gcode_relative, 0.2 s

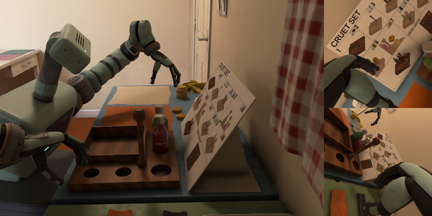R 417 -355 172, 38 14 -91, 52 79 34, 40, tips 13 13 104, 18 66 105, 4 65 105. L 524 192 190, -6 -3 -100, -99 11 6, 76, tips 12 5 105, 18 -84 106, 4 -84 105. Base. Camera 671 -783 482, -15 92 -37, 99 15 -2

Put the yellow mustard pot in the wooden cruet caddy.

T1 G91 G1 X0.0 Y0.0 Z0.0 A0.0 B0.0 C0.0 S39.8
T2 G91 G1 X-0.1 Y39.9 Z-0.3 A-0.4 B1.2 C1.3 S76.3
